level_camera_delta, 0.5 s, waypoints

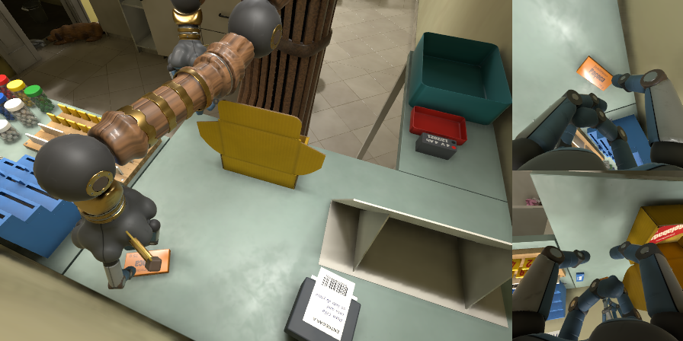R -179 533 612, 0 87 -49, 44 -44 -78, 55, tips 0 -32 179, 42 0 179, 0 42 179, 25 0 114. L -250 538 182, -13 99 -1, 5 0 -100, 75, tips 0 47 179, -9 0 161, 0 -47 179, 25 0 114. Base. Camera 1463, 1 82 58, 100 -1 0

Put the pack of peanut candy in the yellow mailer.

R500500500500500500501i500500501m500501500r500500500 L487605500500493500500t500500500i500500499m500499500r500500500 B500500500
